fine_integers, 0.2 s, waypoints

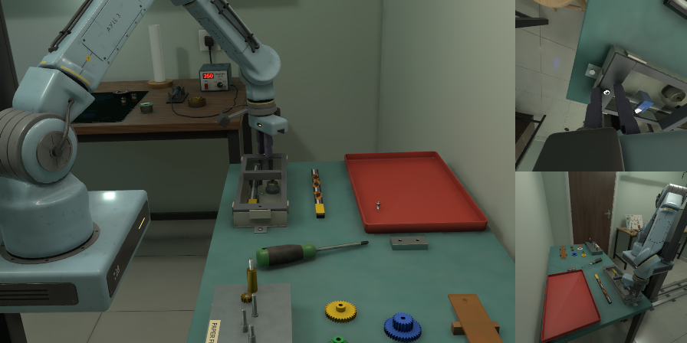R 420 391 54, 0 0 -100, 57 -82 0, 17. Base. Camera 481 -853 498, -6 93 -37, 100 4 -5
41957,39084,5358,-29967,-9387,-69,1724,0,0,0

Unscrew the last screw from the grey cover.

42382,39241,5358,-31459,-1452,-15,1724,0,0,0
